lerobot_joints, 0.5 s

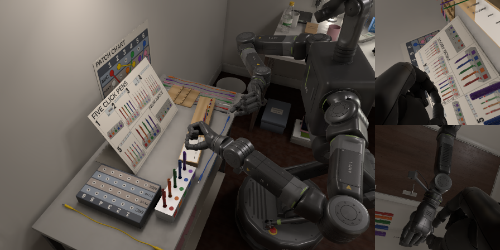R joints 80 28 -89 133 -8 -35 13, 371 133 1014, 80 56 -22, -49 82 28, 4, tips 15 33 124, 16 61 125, 6 43 75, -10 40 66, -21 39 60. L joints 53 78 -50 119 80 -19 -75, 542 272 981, 93 3 -36, -3 100 0, 0, tips 18 -38 106, 19 -52 108, 7 -43 69, -9 -41 61, -21 -40 55. Torso joints 228. Base. Camera 441 916 1695, 10 -71 -70, -99 -14 0
{"right_j1.pos": 80.4, "right_j2.pos": 28.5, "right_j3.pos": -89.5, "right_j4.pos": 133.4, "right_j5.pos": -7.9, "right_j6.pos": -34.6, "right_j7.pos": 13.1, "right_grip.pos": 4, "right_thumb_x.pos": 14.8, "right_thumb_y.pos": 32.8, "right_thumb_z.pos": 124.3, "right_index_x.pos": 15.9, "right_index_y.pos": 60.5, "right_index_z.pos": 125.2, "right_middle_x.pos": 6.4, "right_middle_y.pos": 43.2, "right_middle_z.pos": 74.6, "right_ring_x.pos": -10.1, "right_ring_y.pos": 39.9, "right_ring_z.pos": 65.9, "right_little_x.pos": -21.0, "right_little_y.pos": 38.7, "right_little_z.pos": 59.7, "left_j1.pos": 53.2, "left_j2.pos": 77.6, "left_j3.pos": -49.6, "left_j4.pos": 118.6, "left_j5.pos": 80.3, "left_j6.pos": -19.1, "left_j7.pos": -75.4, "left_grip.pos": 0, "left_thumb_x.pos": 17.8, "left_thumb_y.pos": -37.8, "left_thumb_z.pos": 106.4, "left_index_x.pos": 19.5, "left_index_y.pos": -52.3, "left_index_z.pos": 108.0, "left_middle_x.pos": 6.7, "left_middle_y.pos": -43.4, "left_middle_z.pos": 68.9, "left_ring_x.pos": -9.5, "left_ring_y.pos": -41.0, "left_ring_z.pos": 61.3, "left_little_x.pos": -21.5, "left_little_y.pos": -40.3, "left_little_z.pos": 55.4, "t1.pos": 227.8, "forward.pos": 0.0, "left.pos": 0.0, "turn_left.pos": 0.0}

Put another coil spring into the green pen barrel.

{"right_j1.pos": 80.4, "right_j2.pos": 28.5, "right_j3.pos": -89.5, "right_j4.pos": 133.4, "right_j5.pos": -7.9, "right_j6.pos": -34.6, "right_j7.pos": 13.1, "right_grip.pos": 4, "right_thumb_x.pos": 15.0, "right_thumb_y.pos": 33.0, "right_thumb_z.pos": 124.4, "right_index_x.pos": 15.9, "right_index_y.pos": 60.6, "right_index_z.pos": 125.2, "right_middle_x.pos": 6.4, "right_middle_y.pos": 43.1, "right_middle_z.pos": 74.6, "right_ring_x.pos": -10.2, "right_ring_y.pos": 39.9, "right_ring_z.pos": 65.7, "right_little_x.pos": -21.2, "right_little_y.pos": 39.5, "right_little_z.pos": 58.9, "left_j1.pos": 49.4, "left_j2.pos": 80.9, "left_j3.pos": -46.8, "left_j4.pos": 112.9, "left_j5.pos": 65.1, "left_j6.pos": -17.1, "left_j7.pos": -58.5, "left_grip.pos": 0, "left_thumb_x.pos": 18.2, "left_thumb_y.pos": -39.5, "left_thumb_z.pos": 105.5, "left_index_x.pos": 19.9, "left_index_y.pos": -50.2, "left_index_z.pos": 106.6, "left_middle_x.pos": 6.7, "left_middle_y.pos": -43.3, "left_middle_z.pos": 69.5, "left_ring_x.pos": -9.5, "left_ring_y.pos": -41.1, "left_ring_z.pos": 61.5, "left_little_x.pos": -21.3, "left_little_y.pos": -40.3, "left_little_z.pos": 55.3, "t1.pos": 227.7, "forward.pos": 0.0, "left.pos": 0.0, "turn_left.pos": 0.0}
